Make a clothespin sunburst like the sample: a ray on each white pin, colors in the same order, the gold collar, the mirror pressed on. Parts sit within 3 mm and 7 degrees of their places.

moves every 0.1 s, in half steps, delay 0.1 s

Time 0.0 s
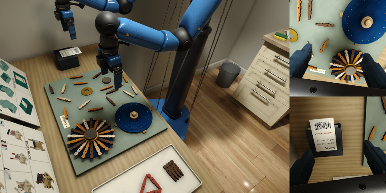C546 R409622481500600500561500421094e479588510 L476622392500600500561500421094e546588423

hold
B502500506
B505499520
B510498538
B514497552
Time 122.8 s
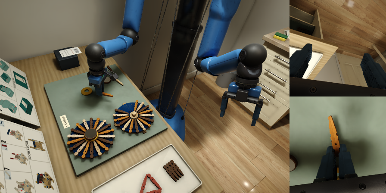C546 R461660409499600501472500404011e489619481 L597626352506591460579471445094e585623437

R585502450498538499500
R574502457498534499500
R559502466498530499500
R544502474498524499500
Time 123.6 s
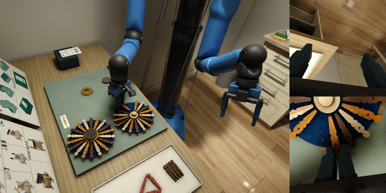C546 R484662395500600500439500421011e495617473 L597626352506591460579471445094e585623437

hold
R499502502
hold
R500500500
hold
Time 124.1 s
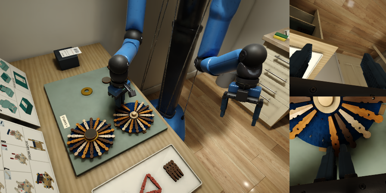C546 R484662395500600500439500421011e495617473 L597626352506591460579471445094e585623437

hold
R500502500
R500504500
R500506500
R500508500
R499512502
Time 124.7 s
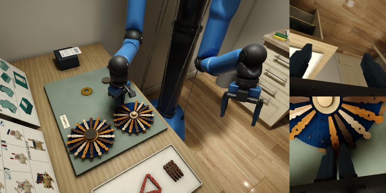C546 R484663395500600500439500421011e495617473 L597626352506591460579471445094e585623437

R500514503
R500510500
hold
hold
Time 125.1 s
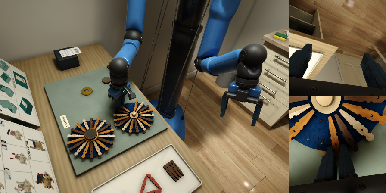C546 R484666395500600500439500421011e495617474 L597626352506591460579471445094e585623437

hold
R500500500500500500510
R500500500500500500505
hold
hold
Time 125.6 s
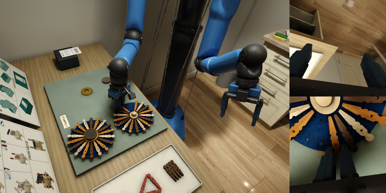C546 R484666395500600500439500421021e495617474 L597626352506591460579471445094e585623437

hold
hold
R502492501
R502478501
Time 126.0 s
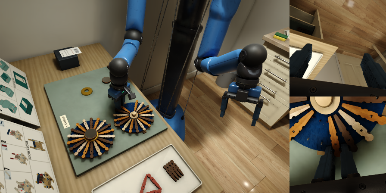C546 R484666395500600500439500421016e495617474 L597626352506591460579471445094e585623437

R496474520
R488482555
R481492586500504500507
R479496602500506500500
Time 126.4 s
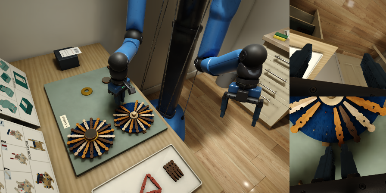C546 R483662401500600500439500421016e495619478 L597626352505591460579471445094e585623437

R478498606501508498500
R479500604501508498500
R479502602502508501500
R478506599502508501500
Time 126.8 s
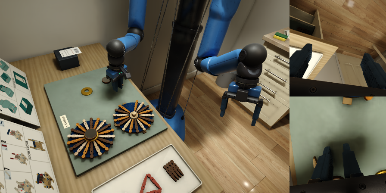C546 R478661424501600499435500424023e498623499 L597626353505591460579471445094e585623437

R482510588502508501500
R486512571500508500500
R489514551500508500500
R494514529
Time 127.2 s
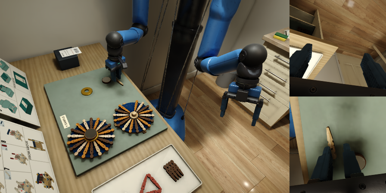C546 R474663443500600499430500428023e504622515 L597626353505591460579471445094e585623437

R497510513502502501500
hold
hold
hold
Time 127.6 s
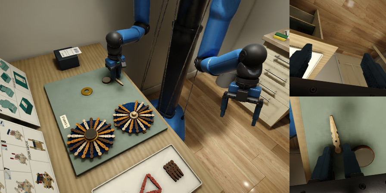C546 R473665447500600500429500430023e506622519 L597626352506591460579471445094e585623437

R500510500
R499518502
R499516502
R498512499
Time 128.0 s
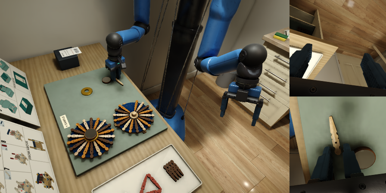C546 R473667447500600500429500430023e506622519 L597626352506591460579471445094e585623437

hold
hold
R500500500500500500477
hold
hold
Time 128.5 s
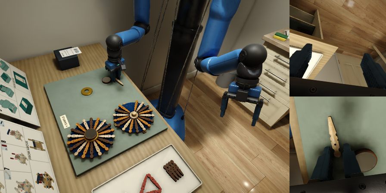C546 R473669447500600500429500430023e506622519 L597626352506591460579471445094e585623437

hold
hold
hold
R500496500
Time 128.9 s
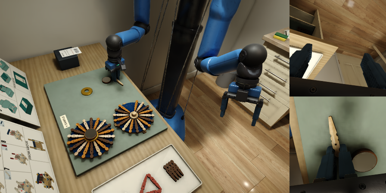C546 R473669447500600500429500430011e506622519 L597626352506591460579471445094e585623437

R500486500
R502476494
R513470469500502500500
R521468440500504500500
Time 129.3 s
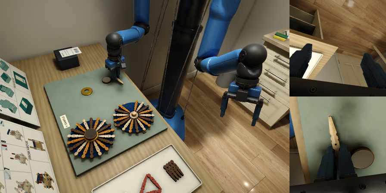C546 R473665446500600500428500430011e505622518 L597626353506591460579471445094e585623437

R529476418501508498500
R532486407501510498500
R535492404498510499500
R535496404498512499500
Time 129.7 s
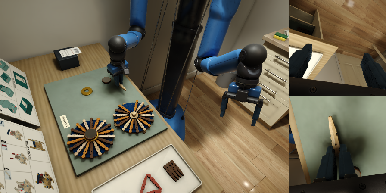C546 R480661427500600501424500435011e499623504 L597626352506591460579471445094e585623437

R532500410498512499500
R530502416497510500500
R527502429499510502500
R520502444500510500500
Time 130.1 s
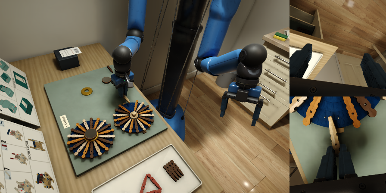C546 R487661408500600500419500442011e497621487 L597626352506591460579471445094e585623437

R512502463498508499500
R507502479498506499500
R504504493
R501504498
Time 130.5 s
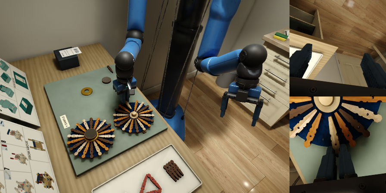C546 R489662400500600500416500446011e497619478 L597626352506591460579471445094e585623437

R500504500
hold
hold
hold
R502502501
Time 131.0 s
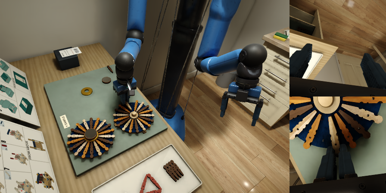C546 R490662400500600500416500446011e497619478 L597626352506591460579471445094e585623437

R500506503
R499508502
R500510500
R500512500
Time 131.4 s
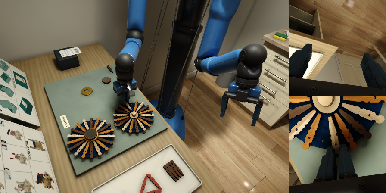C546 R490664400500600500416500446011e497619479 L597626352506591460579471445094e585623437

R500514500
hold
hold
hold
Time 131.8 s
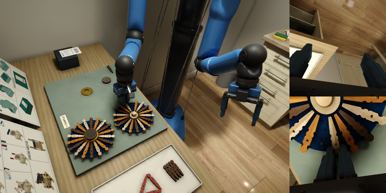C546 R490666400500600500416500446011e497619479 L597626352506591460579471445094e585623437

R500500500500500500510
R500500500500500500505
hold
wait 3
R500492500
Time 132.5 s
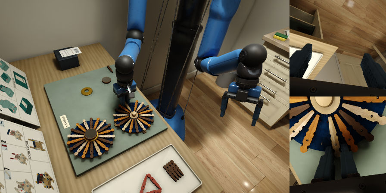C546 R490666400500600500416500446016e497619479 L597626352506591460579471445094e585623437

R500480500
R494476516
R482480544
R470488571500500500507
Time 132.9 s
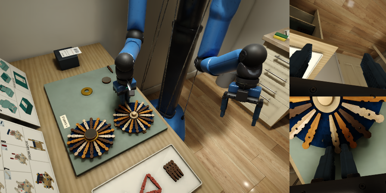C546 R489663402500600500416500446016e497619480 L597626352506591460579471445094e585623437

R463494586
R461498592
R462500593
R462500593
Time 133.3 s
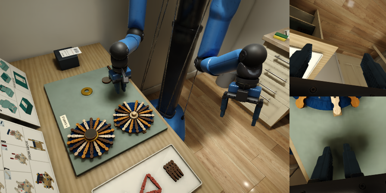C546 R481661419500600499416500446023e497623495 L597626353505591460579471445094e585623437

R461500592
R461500592
R461500592
R461502592
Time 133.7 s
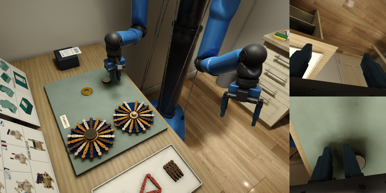C546 R473661440501600499416500446023e502623512 L597626352505591460579471445094e585623437

R461502592
R461504592
R463506586
R467510574
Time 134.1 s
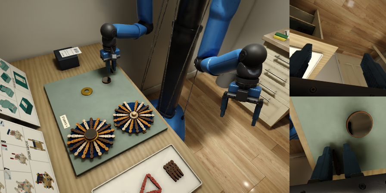C546 R465661461501600499416500446023e513621522 L597626353505591460579471445094e585623437

R473512558
R481514542
R488514524
R493510512
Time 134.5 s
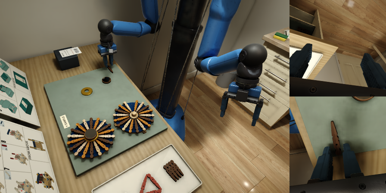C546 R459664474501600499416500446023e522619522 L597626352505591460579471445094e585623437

hold
hold
R500500500
hold
R500506500
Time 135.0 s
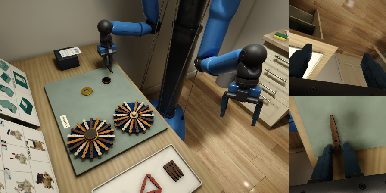C546 R458665476500600500416500446023e523619521 L597626352506591460579471445094e585623437

R500514500
R500518500
R498514499
R500508500
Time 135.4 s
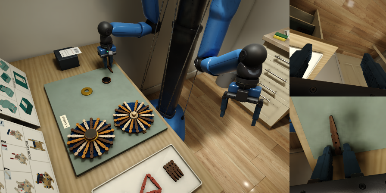C546 R458668476500600500416500446023e523618522 L597626352506591460579471445094e585623437

R500504500
hold
hold
R500500500500500500477
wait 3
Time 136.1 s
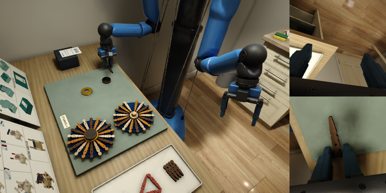C546 R458669476500600500416500446023e523618522 L597626352506591460579471445094e585623437

hold
hold
hold
hold
R500490500
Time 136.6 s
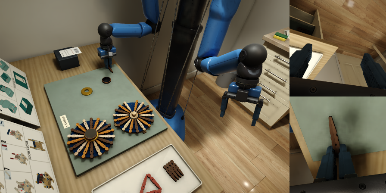C546 R458669476500600500416500446011e523618522 L597626352506591460579471445094e585623437

R500478497
R511470478500502500500
R529466446500504500500
R543472422500506500500
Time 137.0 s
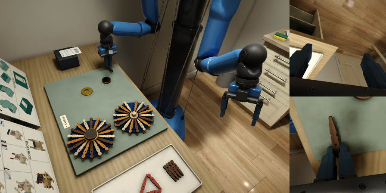C546 R460664472500600500415500447011e521619522 L597626352506591460579471445094e585623437

R551482407500508500500
R553492401500512497500
R553498401498514499500
R553500401498514499500
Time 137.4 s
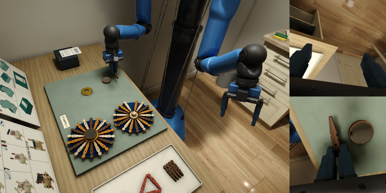C546 R471660451500600501411500453011e509621521 L597626353506591460579471445094e585623437

R554500399498516499500
R554500399498516499500
R553500401498514499500
R552500403498514499500
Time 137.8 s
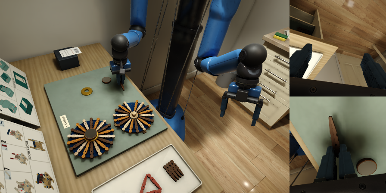C546 R483661430499600500407500464011e500623507 L597626352506591460579471445094e585623437

R552500403498516499500
R545502413498514499500
R538502428498512499500
R528504448498510499500
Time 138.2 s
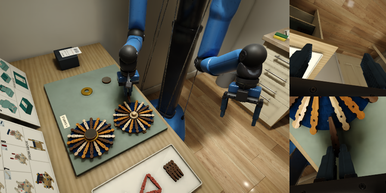C546 R493661410500600500403500474011e498622489 L597626352506591460579471445094e585623437

R517504467500506500500
R508504484500504500500
R504504495
R500504500
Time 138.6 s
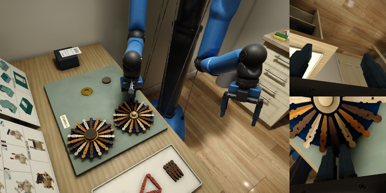C546 R497662403500600500402500478011e499620481 L597626352506591460579471445094e585623437

R500502500
R500502500
hold
hold
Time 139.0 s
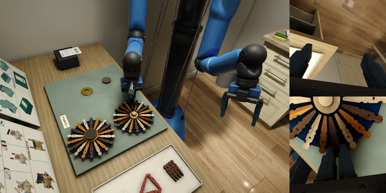C546 R497663403500600500402500478011e499620481 L597626352506591460579471445094e585623437

hold
R500502500
R500504500500498500500
R500506500
R500510500
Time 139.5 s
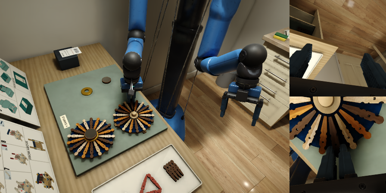C546 R497663403500600500403500478011e499620482 L597626352506591460579471445094e585623437

R499512502
R499512502
R500508500
hold
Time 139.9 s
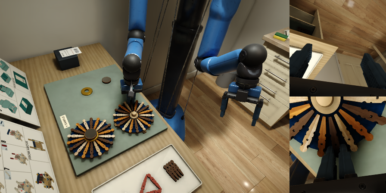C546 R496666403500600500403500477011e499620482 L597626352506591460579471445094e585623437

hold
R502500501500500500510
R502500501500500500505
hold
hold
